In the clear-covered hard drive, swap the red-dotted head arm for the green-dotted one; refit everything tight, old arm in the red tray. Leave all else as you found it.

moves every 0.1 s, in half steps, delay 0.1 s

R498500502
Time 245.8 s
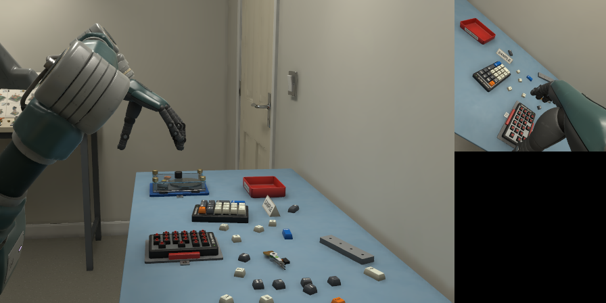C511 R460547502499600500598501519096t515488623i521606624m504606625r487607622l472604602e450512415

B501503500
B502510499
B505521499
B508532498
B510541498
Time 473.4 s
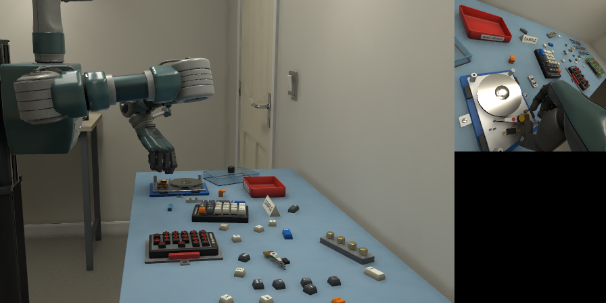C511 R454586592500600500571500429010t517528605i518563607m506543574r490540566l479539559e478517545

R502534500t500500501e506552493
R500528500e505544495
R498518500500498500500i500501501
hold
hold
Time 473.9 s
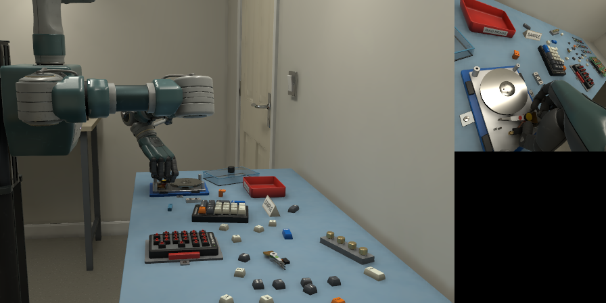C511 R455593592500600500571500430012t517528607i517566607m506543574r490540566l479539560e479526544

hold
R498500500t500503500i500497500
Rt500505500i500495500
Ri500495500
Ri501495500
Rt500497500i501495500
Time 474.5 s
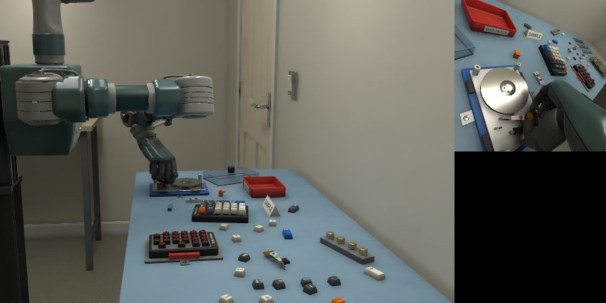C511 R454593592500600500571500430006t517531607i518562608m506543574r490540566l479539560e479526544

Ri501495500
Ri500495500
Ri500495500
Rt500500499i500499499
Rt501504498i501497497m500500499r500500499l500500499
Rt501509497i502493495m500500497r500500497l500500497
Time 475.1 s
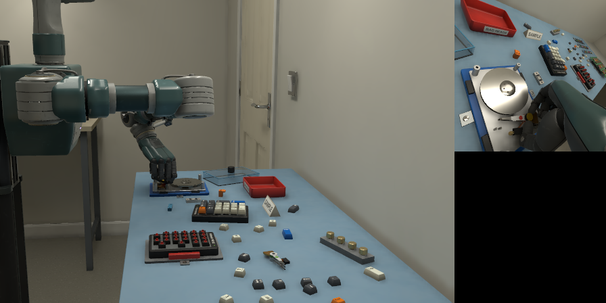C511 R455593592500600500571500430005t517529606i519556608m506543574r490540566l479539560e479526544

Rt501513495i502489493l501500497
Ri502489493m500500497r500500497
Rt501512494i502486492m500500497r500500497l501501497
Rm500500497r500500497
Rm500500497r500500497
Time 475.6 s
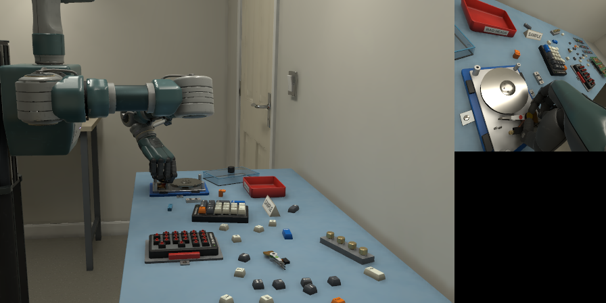C511 R454593592500600500571500430002t517533606i518556608m506543569r490540561l479540555e479526544

Rm500500497r500500497l500500498
hold
R498498500m500500497r500501497l500500498
R498496500
R498494500
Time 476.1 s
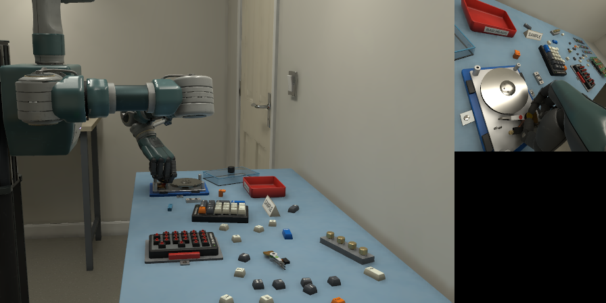C511 R454593592500600500571500430002t517533607i518556609m507544566r490540558l479540553e479526544

R498492500m500501498r499501499l500501499
R498490500
R498490500
Rt501512492m500501499r500501499l500501499
hold
